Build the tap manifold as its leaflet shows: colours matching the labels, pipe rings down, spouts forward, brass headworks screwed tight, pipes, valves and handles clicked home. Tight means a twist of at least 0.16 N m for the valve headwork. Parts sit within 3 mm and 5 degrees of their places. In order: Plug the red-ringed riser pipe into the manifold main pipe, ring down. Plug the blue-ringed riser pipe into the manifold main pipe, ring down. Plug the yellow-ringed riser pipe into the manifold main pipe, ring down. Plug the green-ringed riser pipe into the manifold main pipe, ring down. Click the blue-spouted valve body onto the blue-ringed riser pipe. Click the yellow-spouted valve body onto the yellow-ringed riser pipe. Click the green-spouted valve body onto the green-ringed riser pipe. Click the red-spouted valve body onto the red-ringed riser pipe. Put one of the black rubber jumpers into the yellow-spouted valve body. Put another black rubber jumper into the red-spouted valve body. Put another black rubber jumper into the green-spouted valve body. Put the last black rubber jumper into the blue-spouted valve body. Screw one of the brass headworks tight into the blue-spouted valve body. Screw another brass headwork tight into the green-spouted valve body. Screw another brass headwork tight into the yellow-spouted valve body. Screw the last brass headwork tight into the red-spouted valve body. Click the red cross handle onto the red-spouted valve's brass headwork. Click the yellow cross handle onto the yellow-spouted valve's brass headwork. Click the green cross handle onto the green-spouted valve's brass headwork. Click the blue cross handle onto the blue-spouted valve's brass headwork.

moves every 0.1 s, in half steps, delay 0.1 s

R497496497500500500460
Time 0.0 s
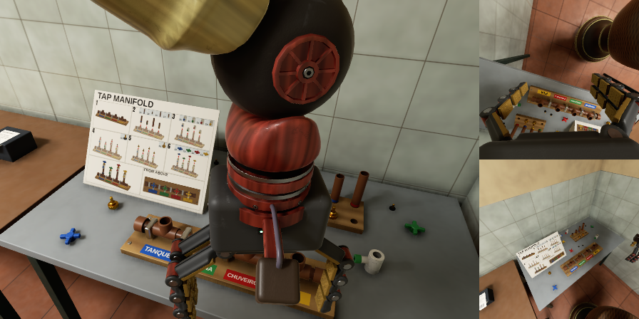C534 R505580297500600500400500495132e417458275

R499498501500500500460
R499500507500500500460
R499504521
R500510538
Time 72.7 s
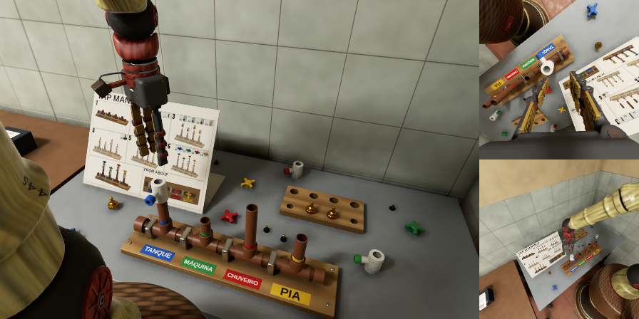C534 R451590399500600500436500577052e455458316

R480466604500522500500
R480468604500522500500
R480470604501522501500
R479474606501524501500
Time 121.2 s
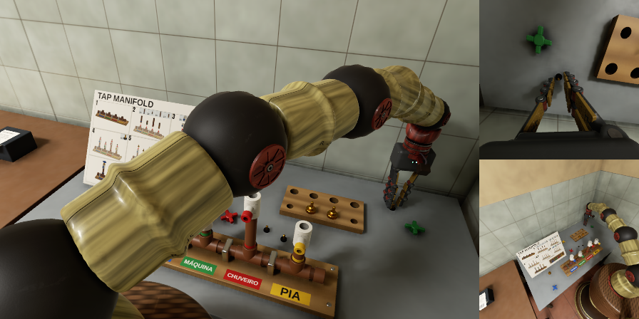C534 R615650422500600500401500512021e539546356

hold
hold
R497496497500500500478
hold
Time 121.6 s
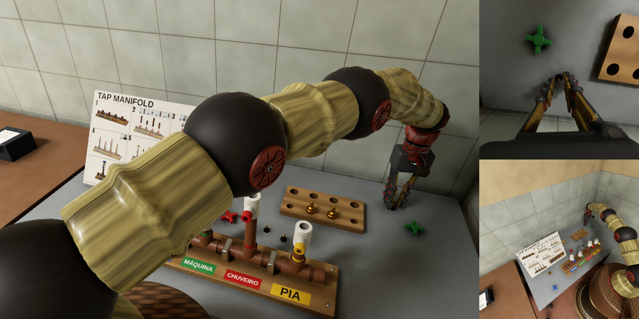C534 R615650422500600500401500512021e539546356

hold
hold
hold
hold
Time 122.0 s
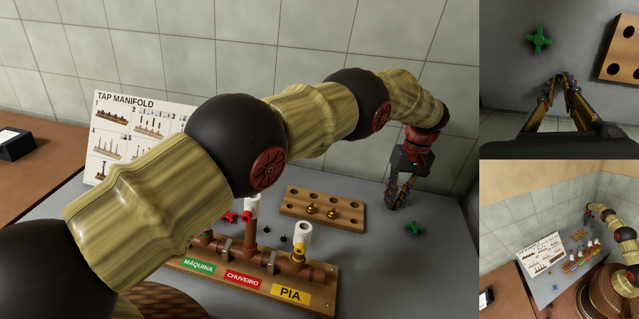C534 R615650422500600500401500512009e539546356

hold
hold
hold
hold
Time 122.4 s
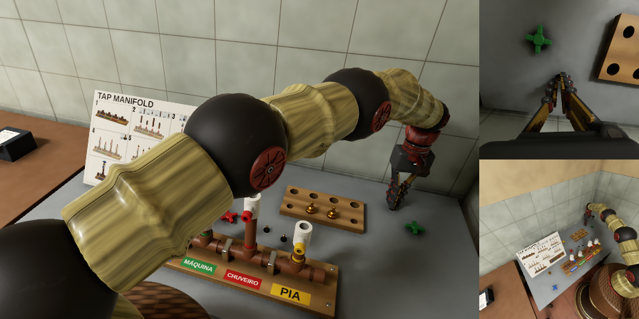C534 R615650422500600500401500512004e539546356

hold
hold
R497492497
R496486496
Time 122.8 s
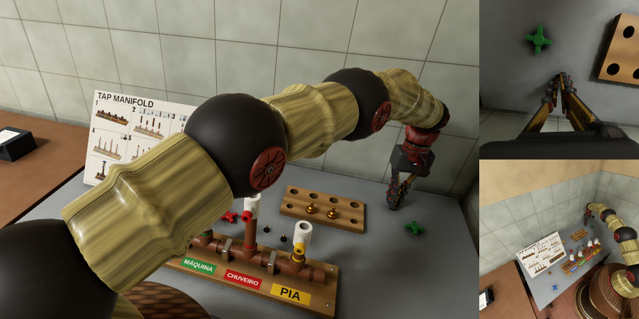C534 R615650422500600500401500512004e539546356

R487472491
R475460483
R458450469
R440448456
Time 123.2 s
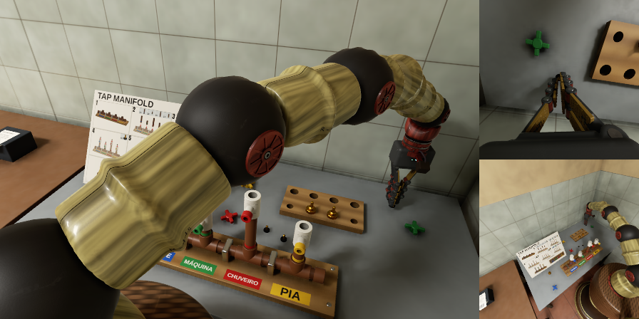C534 R611644419500600500401500512004e537533354

R427444446
R420444443
R417446440
R415448438
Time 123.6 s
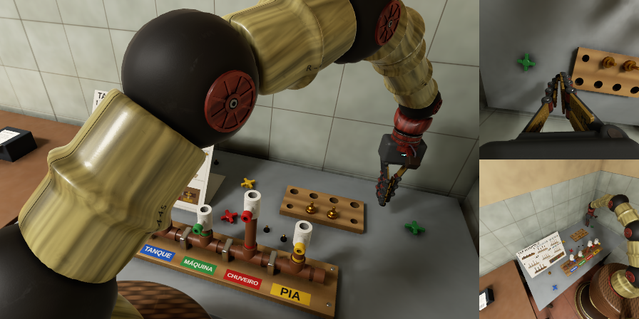C534 R595633408501600501401501512004e527509347

R415448438
R414448440
R414448440
R417448440
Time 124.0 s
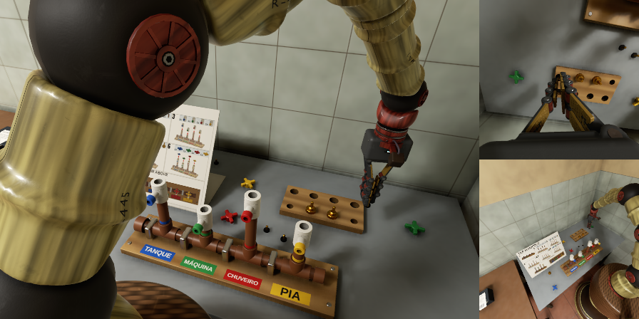C534 R578624395501600501401501512004e515490338

R417448440
R415448438
R414448440
R417448440
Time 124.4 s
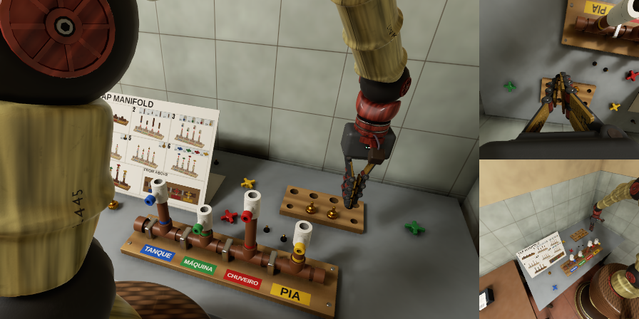C534 R560614383501600501401501512004e502476328

R417448440
R417448440
R418452441
R423456445
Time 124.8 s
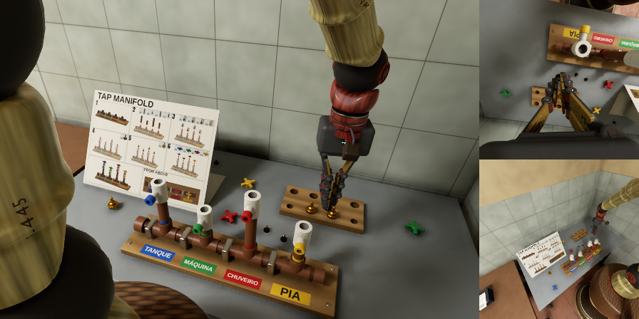C534 R544604371501600501401501512004e487465315

R433466452
R446476461
R465494476
R484510488
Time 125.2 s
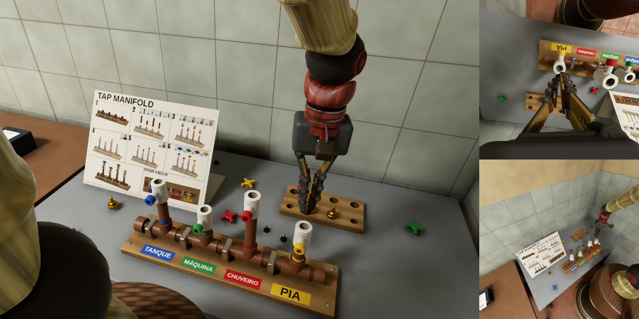C534 R532599363501600500401501512004e478461307

R497514497
R500510500
hold
hold
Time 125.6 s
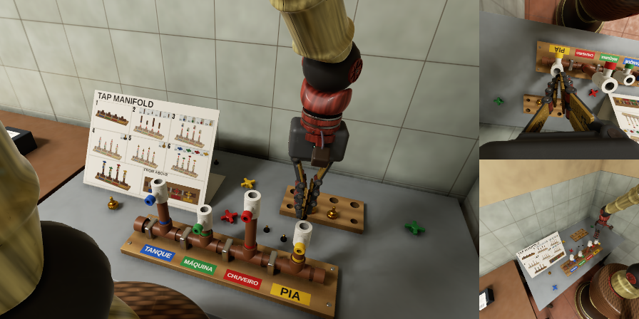C534 R532602363500600500401500512004e479461308

hold
hold
hold
hold
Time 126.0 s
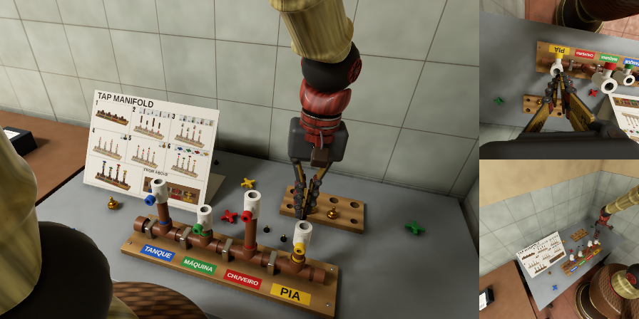C534 R532602363500600500401500512004e479461308

hold
hold
R498498496
R500500492
R501502487
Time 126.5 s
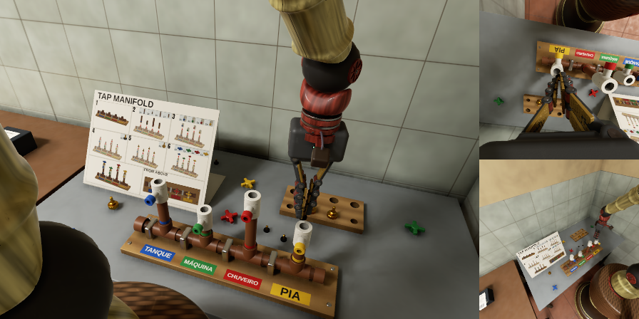C534 R532602362500600500401500512004e479461308

R501502487
R500504489
R500504492
R498506493
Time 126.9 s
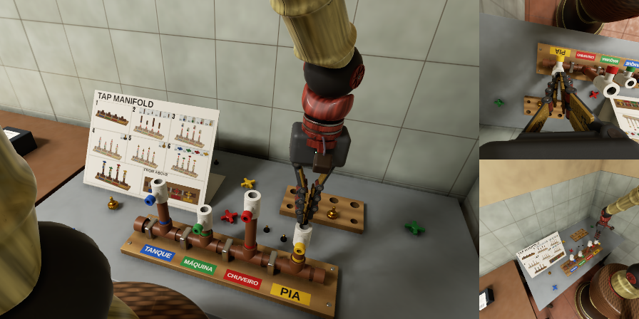C534 R532604360500600500401500512004e479462308

R498508496
R498508496
R499508499
R497508497
